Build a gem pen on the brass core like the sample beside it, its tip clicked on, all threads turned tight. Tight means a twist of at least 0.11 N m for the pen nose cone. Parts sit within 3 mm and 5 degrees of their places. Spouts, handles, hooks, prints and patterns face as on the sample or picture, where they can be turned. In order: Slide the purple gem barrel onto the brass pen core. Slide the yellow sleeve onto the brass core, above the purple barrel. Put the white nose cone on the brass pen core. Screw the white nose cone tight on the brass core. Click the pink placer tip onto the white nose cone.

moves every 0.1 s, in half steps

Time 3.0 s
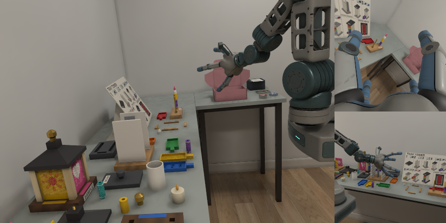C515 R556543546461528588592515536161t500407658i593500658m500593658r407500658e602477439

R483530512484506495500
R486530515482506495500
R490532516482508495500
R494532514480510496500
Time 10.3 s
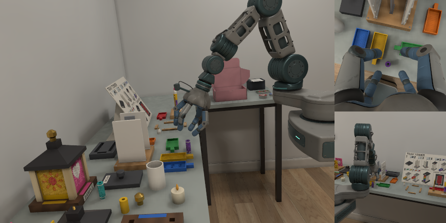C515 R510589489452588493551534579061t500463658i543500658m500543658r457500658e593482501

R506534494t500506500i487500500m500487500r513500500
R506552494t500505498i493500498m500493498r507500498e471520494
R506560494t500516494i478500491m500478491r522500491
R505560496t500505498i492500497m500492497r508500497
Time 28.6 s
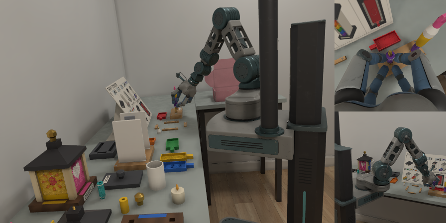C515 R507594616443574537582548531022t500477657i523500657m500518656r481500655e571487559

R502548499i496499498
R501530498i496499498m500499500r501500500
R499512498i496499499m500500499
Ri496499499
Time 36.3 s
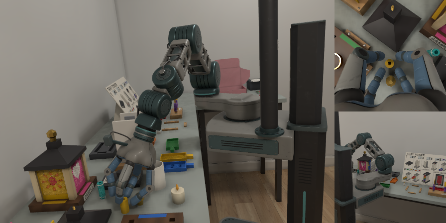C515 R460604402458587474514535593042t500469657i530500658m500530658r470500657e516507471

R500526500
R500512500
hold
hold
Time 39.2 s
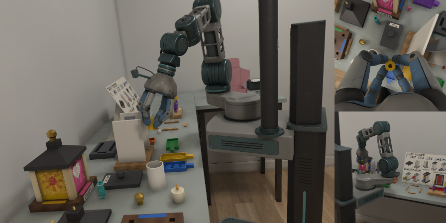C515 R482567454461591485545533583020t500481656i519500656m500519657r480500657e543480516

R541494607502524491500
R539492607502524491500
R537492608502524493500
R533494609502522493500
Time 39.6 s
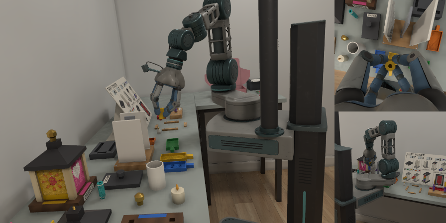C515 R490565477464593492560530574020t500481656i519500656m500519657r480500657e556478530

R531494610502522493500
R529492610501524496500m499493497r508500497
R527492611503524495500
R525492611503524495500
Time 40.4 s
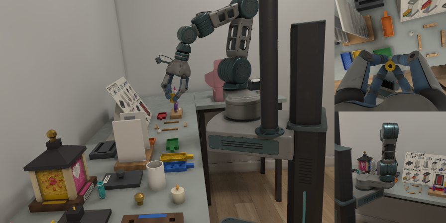C515 R501562524468595504583525549019t500481656i519500657m500519657r481500657e586480542

R513492613503524497500
R512492614504524499500
R507492613504524499500
R505492613504524499500
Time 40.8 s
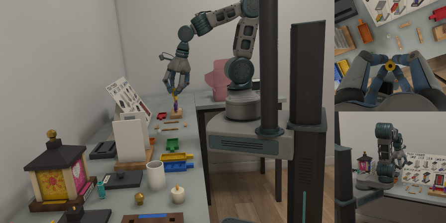C515 R504561548471595511591524535019t500481656i519500657m500519657r481500657e592479534

R503492614504524501500
R503492612504524501500
R503492612502522501500
R501492613502522501500
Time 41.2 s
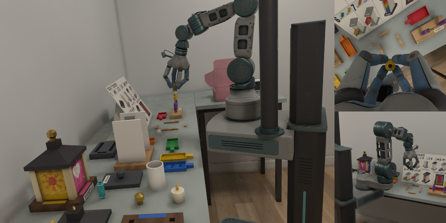C515 R505559572473595517595523519019t500481656i519500657m500519657r481500657e586478531

R501494615505524503500
R501494613505524503500
R501496613504520501500
R499500613504516501500
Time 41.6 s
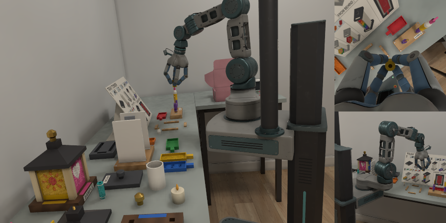C515 R506558597476594523597524505019t500481656i519500657m500519657r481500657e577478537

R499510607505512503500t500502500m499493497r508500496e461510551
R500524596503510503500e466516554
R501534571502506501500m499493497e472516544
R497538539i495499498m499494497
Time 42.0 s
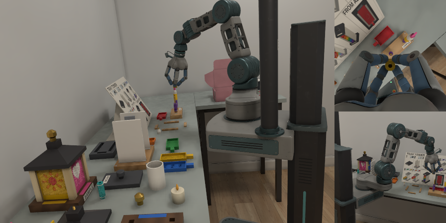C515 R506564615476594525597524499020t500480657i519500657m500519657r481500657e569481547

R498528513i495499498m499494497r508499496
R499512502i495499498m499494497r508499496
Ri495499498m499494497r508499496
Ri495499498m499494497r508499496
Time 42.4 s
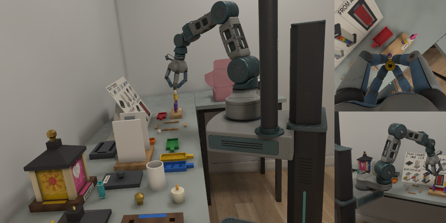C515 R506566616476594526597525500020t500480657i519500657m500519657r481500657e568481549

Ri495499498m499494497r508499496
R499502498t500501499i498499499m499496498r505499497
R496512501502500501500i498499499m499496498
R494520506i498499499m499496498
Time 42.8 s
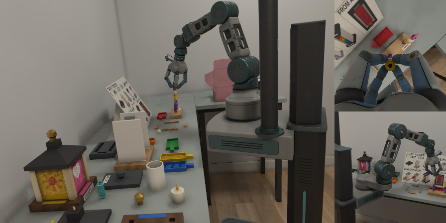C515 R506568616476593527597525500020t500480657i519500657m500519657r481500656e567481549

R492526509504500501500i497499499m499496498
R492526507504500501500i497499499m499496499r505499498
R494524502i497499499m499496499r505499498
R498520501i497499499m499496499r505499498
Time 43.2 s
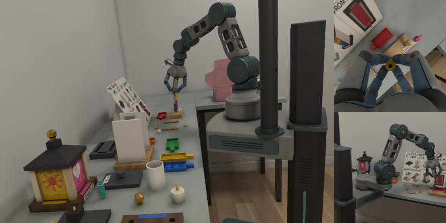C515 R504573617476593528597525500020t500480657i520500657m500519657r481500656e565482551

R500518500i497499499m499496498r505499498
R500518500i497499499m499496498r505499498
R499520498i497499499m499496498r505499498
R500518500i497499499m499497498r505499498
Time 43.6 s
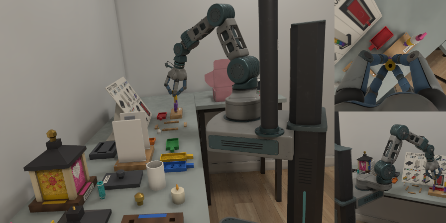C515 R504577617476593528597525500020t500480657i519500657m500519657r481500657e564483552

R500510500i497499499m499497498r505499498
Ri497499499m499496499r505499498
Ri497499499m499496499r505499498
Ri497499499m499496499r505499498
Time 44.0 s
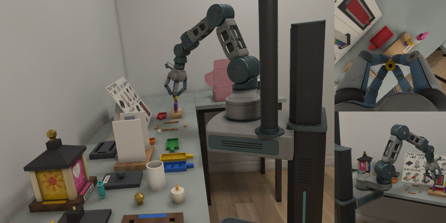C515 R504578618475593529597525500020t500480657i520500657m500519657r481500657e564483553

Ri496499499m499496498r505499498
R500506500i496499499m499497498r505499498
R500514500i496499499m499497498r505499498
R500524500i497499498m499497498r505499497
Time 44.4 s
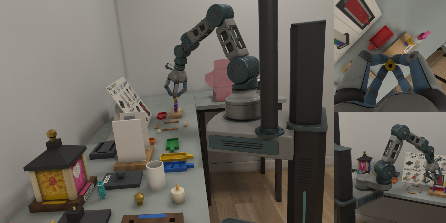C515 R504580618475593529597526500020t500480657i519500657m500519657r481500657e563484553

R500534500i497499498m499497499r505499498
R500534500i497499498m499496499r505499498
R500524500i496499498m499497498r505499498
R500512500i496499499m499496499r505499498
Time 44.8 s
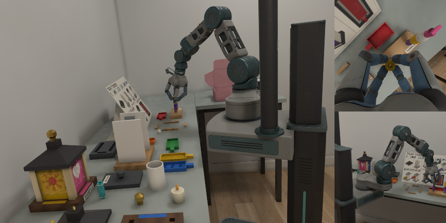C515 R504586618476593528597525500020t500480657i519500657m500519657r481500657e561485555

Ri496498498m499496498r506499497
Rt500502499i496498498m499496498r506499497
Ri496498498m499496498r506499497
Ri496498498m499496498r506499497
Ri497499499m499497499r504499499
Rt500501500i499500500m500499500r501500500
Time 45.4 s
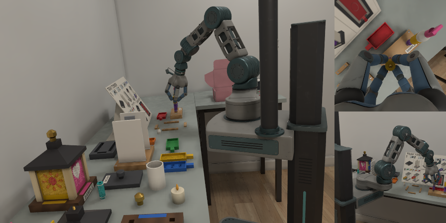C515 R504586618475593529597526500020t500480657i519500657m500519656r481500656e561485555

Rt500499500i501500500m500501500r499500500
Rt500496500i503500500m500503500r497500500
Rt500495500i505500500m500505500r495500500
hold
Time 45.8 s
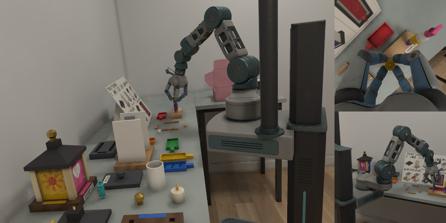C515 R504586618475593528597525500026t500477657i522500657m500521657r478500657e561485555

Rt500497500i504500500m500504500
Ri503500500m500503500r497500500
R500498500t500498500
R500482500t500499501m500502501
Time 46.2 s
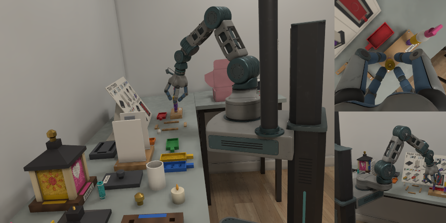C515 R504586618476593528597525500033t500474657i526500657m500526657r474500657e561485555

R500464500
R500446500
R499438496i501500500
R492452481501494498500
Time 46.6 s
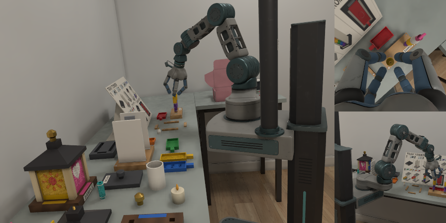C515 R504574617475593529597526501035t500473658i527500657m500527658r474500657e564483552

R485478463502484493500
R476502441507464488500
R470516423513446481500
R471522417519434480500
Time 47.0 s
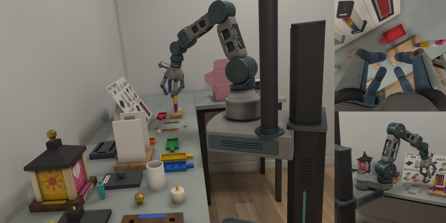C515 R499575604476593528594514531035t500473658i527500657m500527658r474500657e564481546

R469526418521430481500
R469528419519430482500
R470530421516430478500
R470530423509432474500
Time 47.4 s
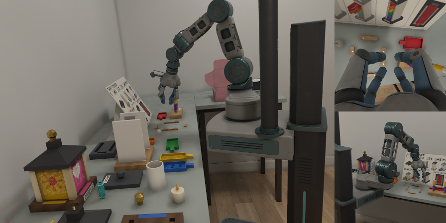C515 R492581587476593528566495575035t500473658i527500657m500527658r474500657e562480542

R470528423503432470500r500500501
R472528427495432468500e453512504
R470528430488434468500e446516508
R471528432484434469500e440520510
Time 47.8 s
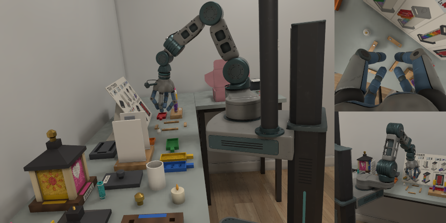C515 R486587571487598514520489597035t500473658i527500657m500527658r473500658e552482542

R470530430483434472500
R470534428485438477500
R470538428487446485500
R479536444491464492500
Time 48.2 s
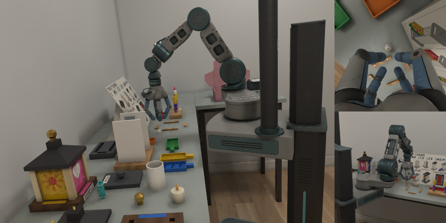C515 R480595556499600501477499597035t500473658i527500657m500527658r473500658e538486542

R488530468495484497500
R497516489
R499504498500500500500
hold
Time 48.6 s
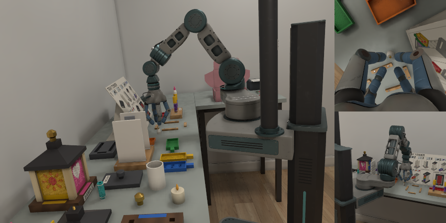C515 R479598553500600500473500596035t500473658i527500657m500527658r473500658e535487542

hold
hold
R500514500
R498530499
R498548499
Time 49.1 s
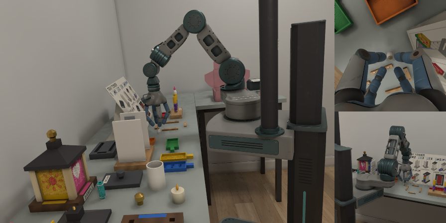C515 R479601553500600500473500596035t500473658i527500657m500527658r473500658e533489542

R498556501
R500546500
R500530500
R500514500
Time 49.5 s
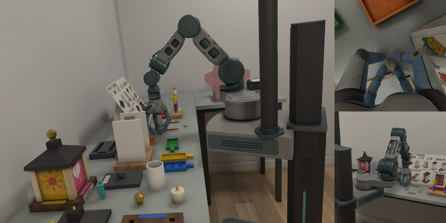C515 R479610553500600500473500596035t500473658i527500657m500527658r473500658e527492543

hold
Rr499500500
hold
Rt500499500
Rt500512500i489500500m500488500r512500500
hold
Rt500506500i492500501m500495500r508500500
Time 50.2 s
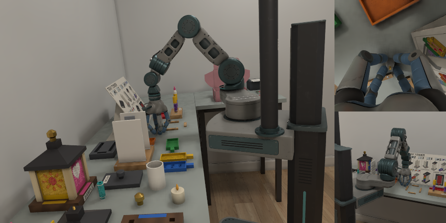C515 R479610553500600500473500596020t500481658i521500657m500520658r480500658e527492543

Rt500504498i494500498m500493497r507500497
Rt500507495i489500494m500487493r511500493
Rt500510494i486500491m500483491r515500491
R501494502t500509495i486500492r514500492
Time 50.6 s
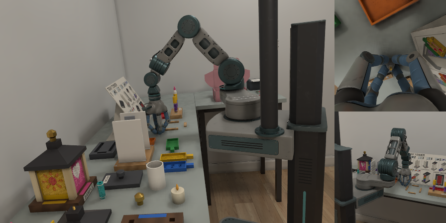C515 R479611553500600500473500596017t500483657i518500657m500518657r483500657e527492543

R503480503500496500500i487500493m500485492r513500493
R507464515500482500500
R513454536501462502500
R517454549504444505500
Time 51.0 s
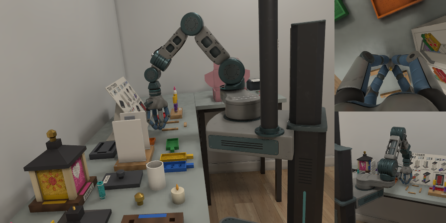C515 R480604556499600501460499592016t500483656i518500656m500518657r483500657e532490544

R519460549509434508500
R520466544513430509500
R519468542516428510500
R518470545520430511500
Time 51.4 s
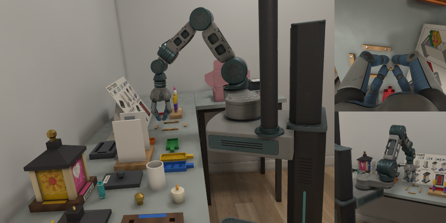C515 R484596567491599506421489561016t500483656i518500656m500518657r483500657e543486545

R518472545522430510500
R518472545523430508500
R518472547524430503500
R520472546523430499500
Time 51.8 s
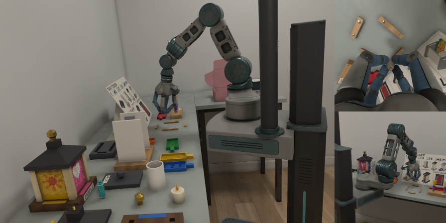C515 R488590576480597515403478512016t500483656i518500656m500518657r483500657e553483544

R518470547522430496500
R517470549519430492500e530500508
R517472549515430487500e521504513
R517474549511430482500e508508519
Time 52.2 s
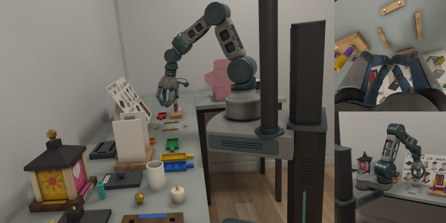C515 R492584587477596516410485460016t500483656i518500656m500518657r483500657e559482546

R515472550508430479500
R516472547505430475500
R515472548501430477500
R515472548499430477500
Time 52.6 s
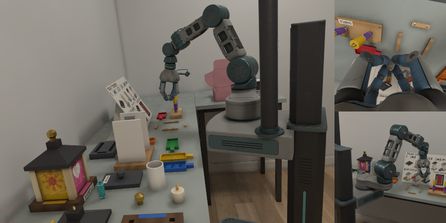C515 R496578597486599510440499420016t500483656i518500656m500518657r483500657e558484551

R515474548497428478500
R517474549496428480500
R515474550495428483500
R519472555497434489500
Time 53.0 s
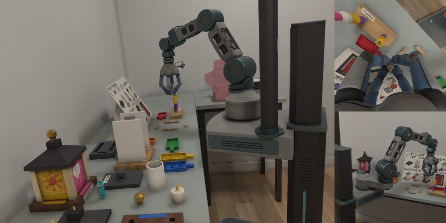C515 R500572607497600502489501401016t500483656i518500656m500518657r483500657e552488558

R521472563498442492500
R521480556499458496500t500507497r513500494
R513496536500478500500
R505504517
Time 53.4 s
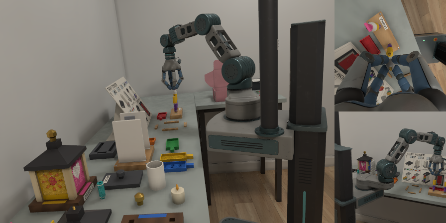C515 R503568618500600500520500402016t500483657i518500656m500518657r483500657e550491564

R502504506
hold
hold
hold
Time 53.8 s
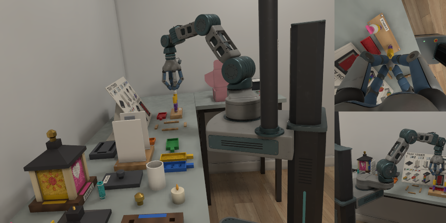C515 R504569619500600500520500402016t500483657i518500656m500518657r483500657e550491565

R500502500500494500500
R499508498500488500500
R499516498500480500500
R499520496500474500500
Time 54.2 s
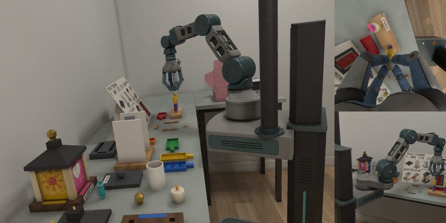C515 R504571618500600500528500404016t500483657i518500656m500518657r483500657e550491565

R498520499500474500500
R498516499500480500500
R499516498500488500500
R502516499
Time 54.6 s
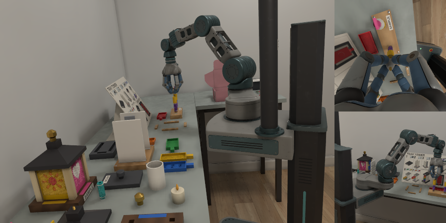C515 R503575618500600500542500409016t500483657i518500656m500518657r483500657e550492566

R500516500
R500516500
R500514500e500510506
R500512500
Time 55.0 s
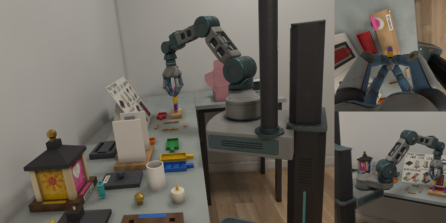C515 R503578618500600500543500410016t500483657i518500656m500518657r483500657e550493566

R500508500
hold
hold
hold
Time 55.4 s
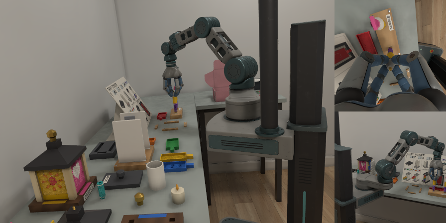C515 R503579618500600500543500410016t500483657i518500656m500518657r483500657e550494566

R500502500500544500500
R500502500500590500500
R502502499500610500500
R502502499500614500500
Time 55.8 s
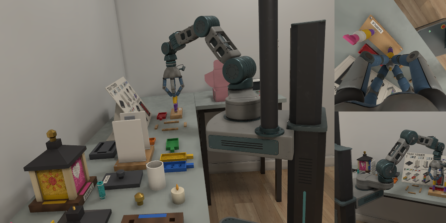C515 R504579618500600500483500401016t500483657i518500656m500518657r483500657e549493566

R500502500500614500500
R500502500498612501500e497500503
R502502499498612501500
R502502499500612500500
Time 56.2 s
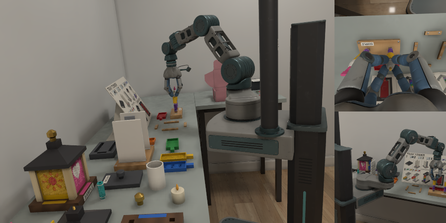C515 R504579618499600500416500446016t500483657i518500656m500518657r483500657e549492566

R500502500499612498500
R500502500498612501500
R500502500498612501500
R501502498500612500500e498500501
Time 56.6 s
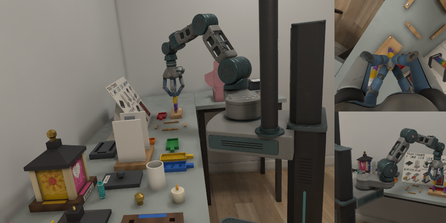C515 R504579618500600500403500524016t500483657i518500656m500518657r483500657e547490565

R499502498500612500500i487499493m499485493r513499493
R502502499500612500500
R500502500498612501500
R500502500498610501500i487499494m499485493r513499494
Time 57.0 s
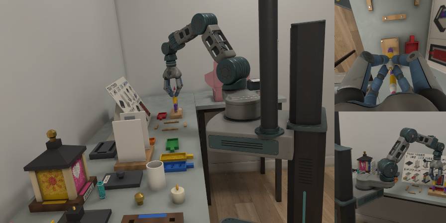C515 R504579618500600500452500588016t500483657i518500656m500518657r483500657e547490565

R500502500500610500500i487499494m499485493r513499494
R499502498500612500500i487499494m499485493r513499494
R499502498500612500500i487499493m499485492r513499493
R500502500500612500500i487499493m499485492r513499493e496498499
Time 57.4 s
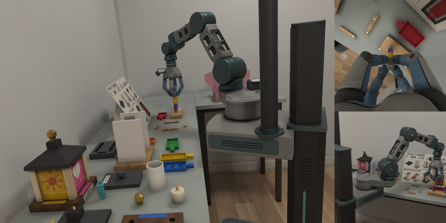C515 R504579618500600500530500595016t500483657i518500656m500518657r483500657e545488564

R500502500500612500500i487499493m499485492r513499493
R500502500500612500500i487499493m499485493r513499494
R498502499500612500500i487499494m499485493r513499494
R498502501500612500500i487498494m499485493r513498494
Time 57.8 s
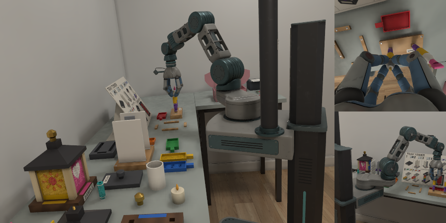C515 R503579618500600500590500543016t500483657i518500656m500518657r483500657e543487563

R500502500500612500500i487498493m499485492r513498493
R500502500500610500500i487498493m499485492r513498493
R500502500500610500500i487498493m499485492r513498493e495500497
R500502500500604500500i487498494m499485493r513498494
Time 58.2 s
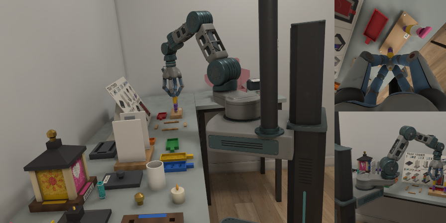C515 R503579618500600500593500464016t500483657i518500656m500518657r483500657e541487562

R500502500500568500500i487498494m499485493r513498494
Ri487498494m499485493r513498494
Ri487498493m499485492r513498493
Ri487498493m499485492r513498493
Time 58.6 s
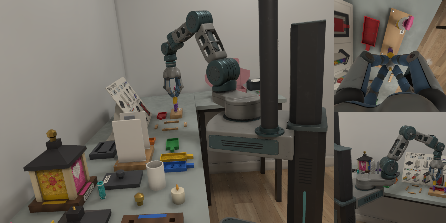C515 R503579618500600500584500446017t500482657i518500656m500518657r482500657e540487562

Ri487498493m499485492r513498493
R500502500t500504499i493499497m499492497r507499497
Rt500501500i500500501m500500501r500500501
Rt500498500i502500500m500502500r498500500
Rt500496500i504500500m500504500r496500500
Rt500496499i504500499r496500499
Rt500497500
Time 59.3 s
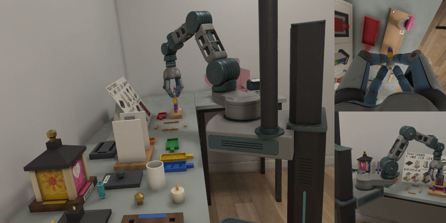C515 R503579618500600500584500446024t500479657i522500656m500522658r479500657e540487562

Rt500497500i502500500m500503500r497500500
Ri501500501
R500500500500476500500t500498501i501500501r498500501
R500500500500434500500i501500501
